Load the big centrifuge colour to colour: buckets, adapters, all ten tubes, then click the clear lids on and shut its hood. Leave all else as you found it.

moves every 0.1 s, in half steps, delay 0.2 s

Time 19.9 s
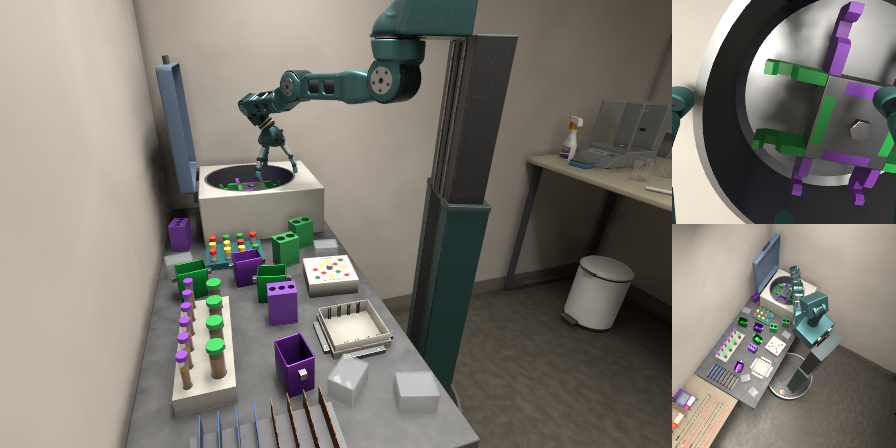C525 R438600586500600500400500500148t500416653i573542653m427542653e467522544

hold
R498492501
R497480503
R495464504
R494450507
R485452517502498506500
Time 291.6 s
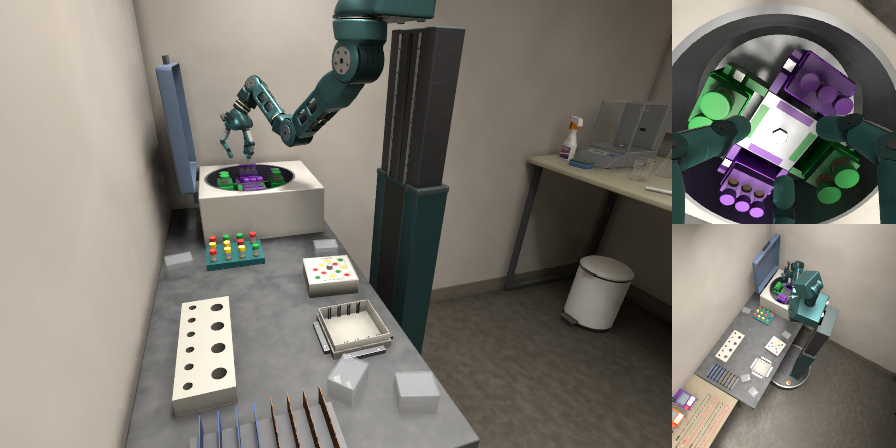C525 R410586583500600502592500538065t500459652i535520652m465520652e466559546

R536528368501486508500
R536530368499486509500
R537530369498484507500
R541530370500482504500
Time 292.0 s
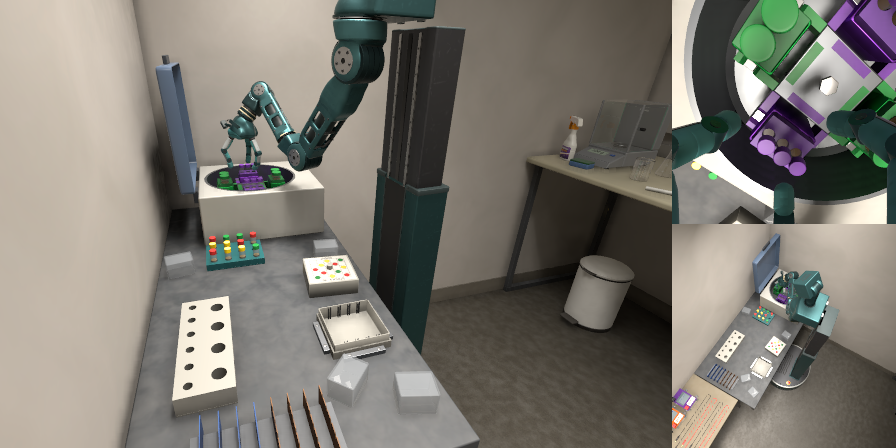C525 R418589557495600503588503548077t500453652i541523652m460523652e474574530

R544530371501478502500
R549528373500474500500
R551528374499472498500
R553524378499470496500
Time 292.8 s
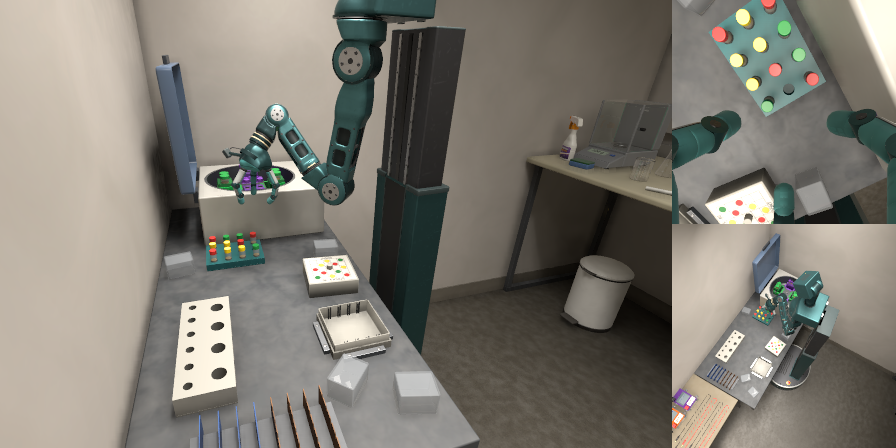C525 R438599505492600502566504575077t500453652i541523652m460523652e500588501

R559514378500458489500
R561514377499458492500
R564516378498460494500
R566516379497464497500
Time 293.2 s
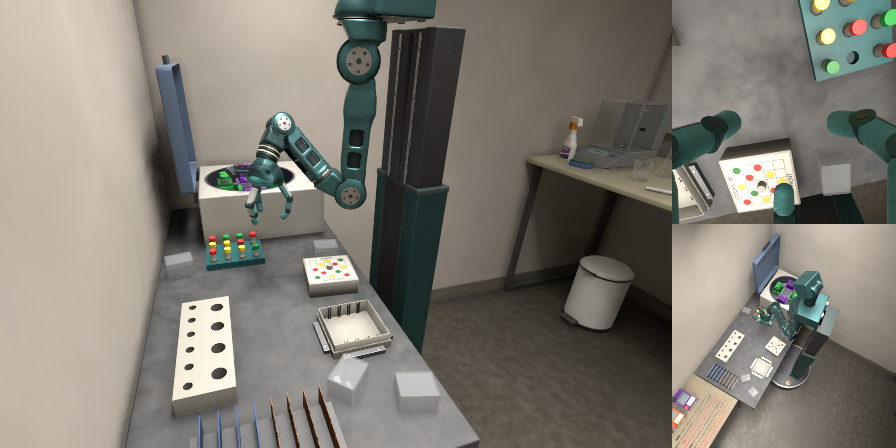C525 R451602480498600501543499590077t500453652i541523652m460523652e509589498

R569514380497464499500
R569516380496464500500
R566518379496466500500
R564520378497466499500
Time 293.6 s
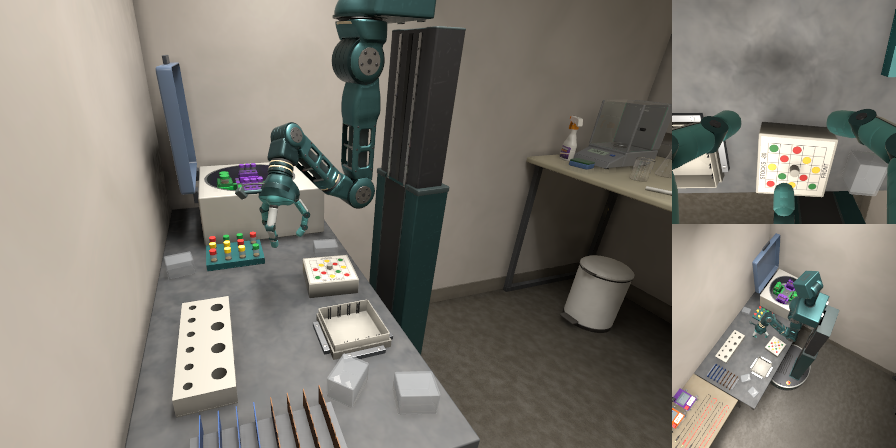C525 R465605456500600502517499599077t500453652i541523652m460523652e512589499

R565520376497466499500
R565520376497466499500
R565522376497466499500
R566526377497464499500
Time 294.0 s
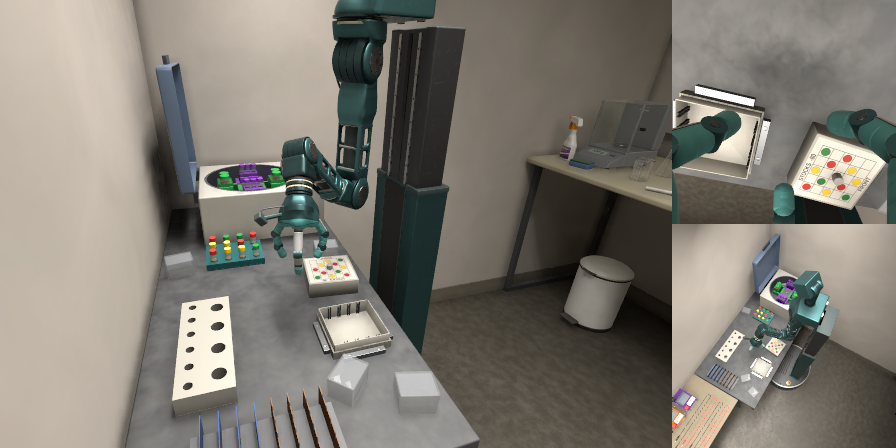C525 R481609428500600501490499599077t500453652i541523652m460523652e506588491

R564530378497466499500
R563534381498466501500
R560536384498468501500
R554544397497472499500
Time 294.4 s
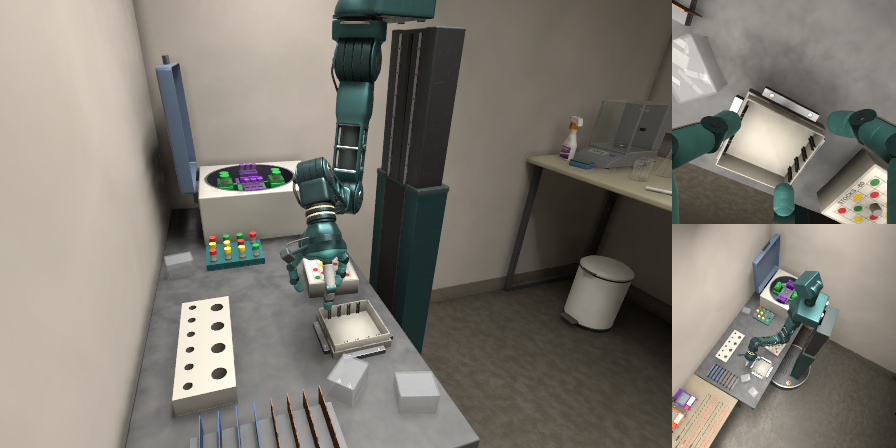C525 R493614407500600500469499595077t500453652i541523652m460523652e504587480

R543550414499476498500
R530556441499484498500
R518558463497490499500
R507552484
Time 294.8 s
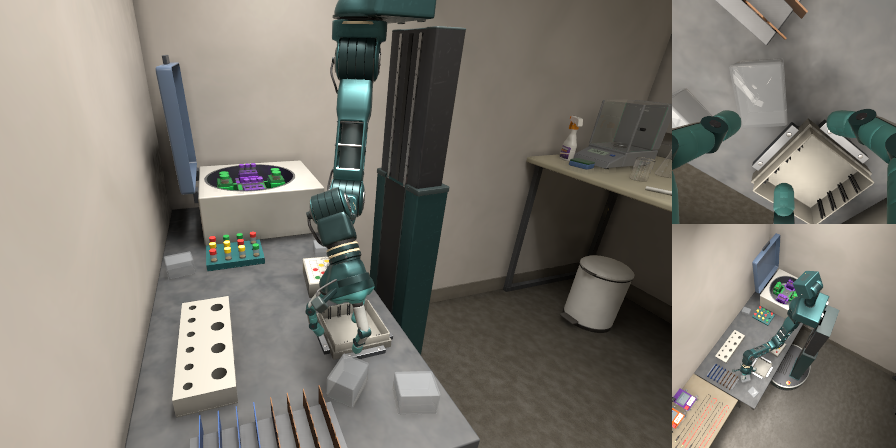C525 R504623387499600501450499587077t500453652i541523652m460523652e505582465

R502536493
R499518498
hold
R500502500
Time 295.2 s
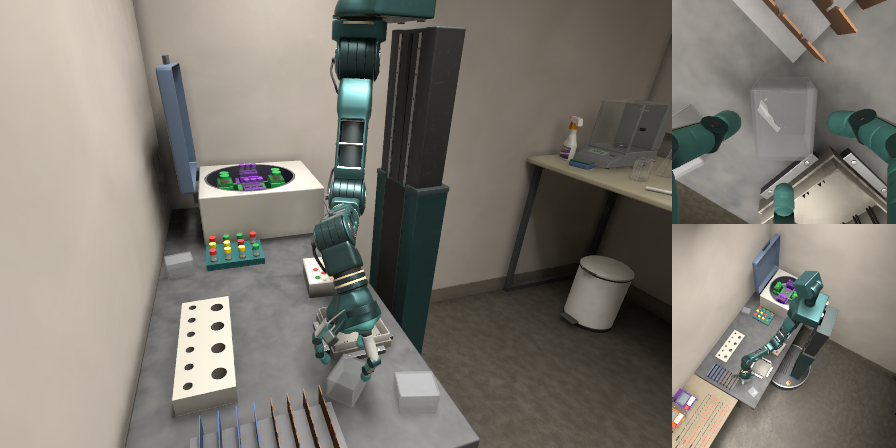C525 R507633382500600500446499584077t500453652i541523652m460523652e505581462

hold
hold
R497506499
R497514499
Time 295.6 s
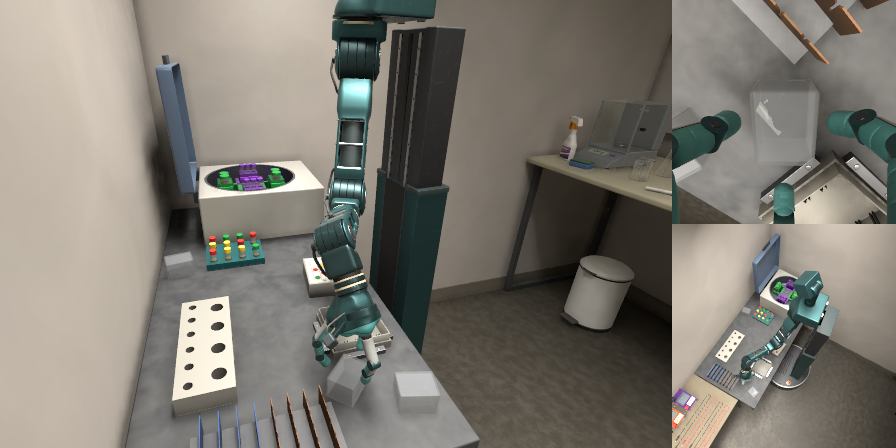C525 R507634382500600500446500584077t500453652i541523652m460523652e505581462

R499524498
R499530498
R499528498
R500520500t500503500i498499500m502499500
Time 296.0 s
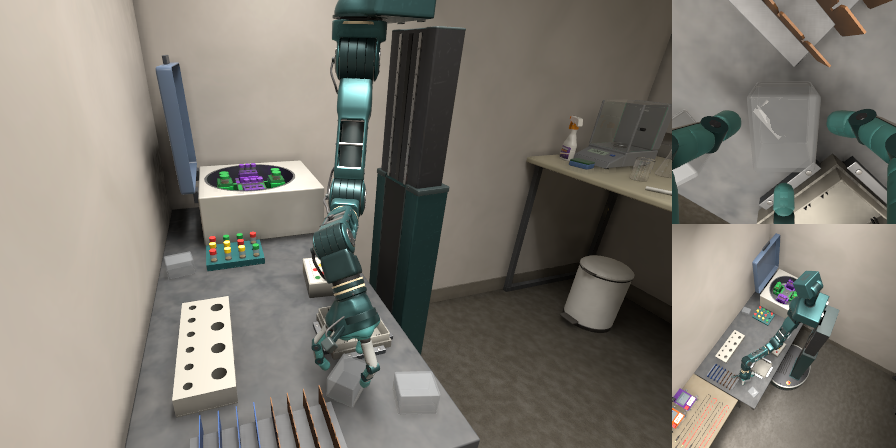C525 R506637381500600500446500584077t500453652i541523652m460523652e505581462

R500510500t500505500i496498500m504498500
Rt500505500
R500500500t500505500i496498500m504498500
Rt500505500i496498500m504498500
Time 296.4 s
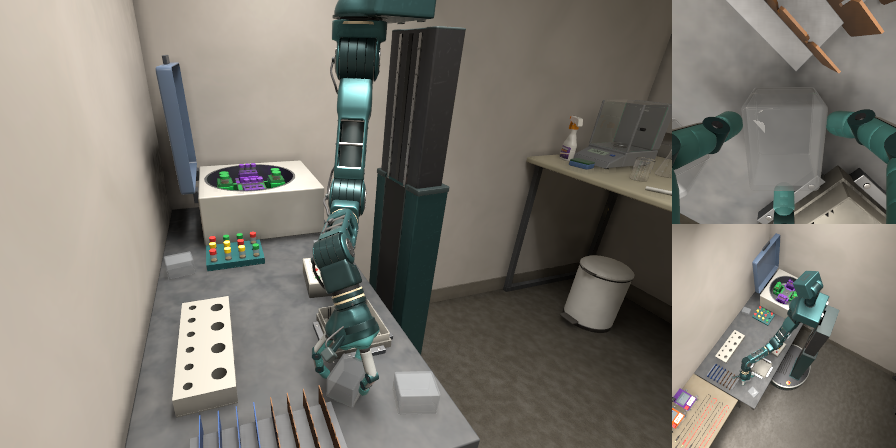C525 R506641381500600500446500584073t500456652i539523652m461522652e505580462

Rt500501500i500500501m504498500
Rt500501500i499499500m501500500
Rt500508498i490494498m508495498
Rt500514496i482489494m516491495
Rt500518495i478487493m521488493
R500498500
